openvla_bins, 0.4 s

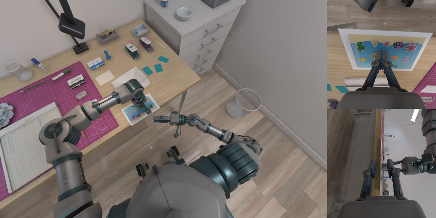R -44 60 771, -100 -3 5, -4 -39 -92, 30. L -131 -9 789, 0 38 92, -82 53 -22, 0. Base. Camera 738, 0 -39 -92

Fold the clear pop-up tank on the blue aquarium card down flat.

128 130 129 127 125 131 79 141 145 121 128 128 128 0 128 128 128
